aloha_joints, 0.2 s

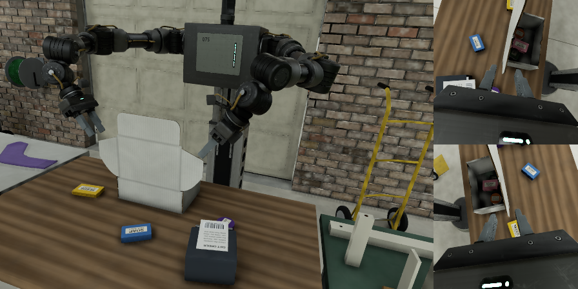R joints 89 25 -101 49 -65 40 -154, 660 -209 240, -5 59 -81, 100 8 0, 40. L joints 78 33 -75 70 -71 15 -139, 630 176 241, 4 -59 -81, -100 -8 0, 39. Torso joints 828. Base. Camera 1299 457 531, -88 -33 -35, -37 93 7
[1.358, 0.570, -1.316, 1.220, -1.232, 0.268, -2.419, 0.36, 1.546, 0.440, -1.767, 0.853, -1.136, 0.705, -2.688, 0.36, 0.828, 0.000, 0.000, 0.000]

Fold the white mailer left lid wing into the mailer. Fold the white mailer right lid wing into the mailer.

[1.315, 0.531, -1.331, 1.199, -1.181, 0.231, -2.426, 0.18, 1.493, 0.410, -1.752, 0.847, -1.090, 0.667, -2.666, 0.18, 0.828, 0.000, 0.000, 0.000]
